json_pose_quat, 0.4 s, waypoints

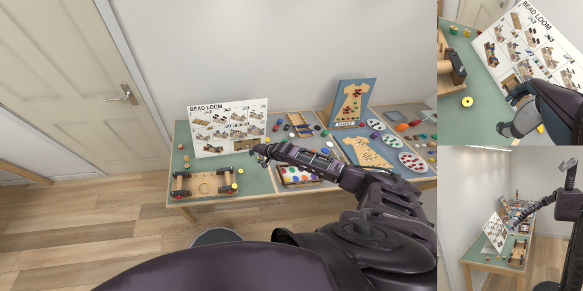R 460 -247 112, -1 1 -100, 93 38 0, 38, tips 12 14 104, 20 64 105, 5 65 105, -8 34 55, -18 33 50. Base. Head -8 55. Camera 122 -13 747, 57 -8 -82, -14 -99 0
{"arm": {"position": [0.460, -0.247, 0.112], "rotation": [0.005, -0.557, -0.830, -0.001], "gripper": 0.038, "thumb": [0.012, 0.014, 0.104], "index": [0.020, 0.064, 0.105], "middle": [0.005, 0.065, 0.105], "ring": [-0.008, 0.034, 0.055], "little": [-0.018, 0.033, 0.050]}, "base": [0.000, 0.000, 0.000], "head": [-0.141, 0.959]}

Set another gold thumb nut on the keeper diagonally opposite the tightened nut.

{"arm": {"position": [0.513, -0.303, 0.091], "rotation": [0.002, -0.620, -0.785, 0.001], "thumb": [0.012, 0.013, 0.104], "little": [-0.017, 0.033, 0.050]}, "head": [-0.143, 0.958]}
